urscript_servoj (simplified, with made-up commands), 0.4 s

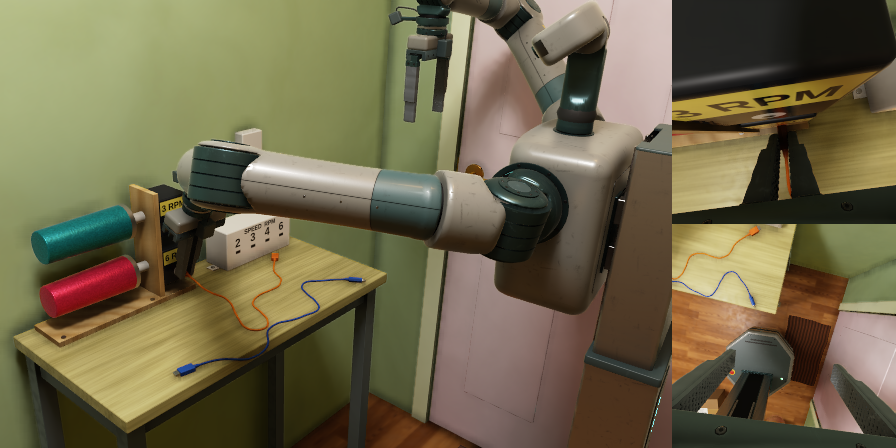R joints 132 37 -89 115 -49 98 -98, 417 -148 402, 0 0 -100, 0 -100 0, 128. L joints 102 40 -116 88 86 -59 46, 753 276 67, 32 -3 -95, -9 -100 0, 12. Torso joints 676. Base. Camera -210 1154 712, 51 -77 -38, -83 -56 4
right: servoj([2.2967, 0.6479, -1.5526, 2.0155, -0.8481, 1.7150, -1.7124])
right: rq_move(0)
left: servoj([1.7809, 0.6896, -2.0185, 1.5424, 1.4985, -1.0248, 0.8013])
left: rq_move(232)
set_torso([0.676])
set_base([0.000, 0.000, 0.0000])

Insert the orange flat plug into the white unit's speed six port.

right: servoj([2.2954, 0.6477, -1.5533, 2.0144, -0.8488, 1.7152, -1.7133])
left: servoj([1.7804, 0.6866, -2.0163, 1.5358, 1.5122, -1.0337, 0.7920])
left: rq_move(202)
set_base([-0.001, 0.000, 0.0010])
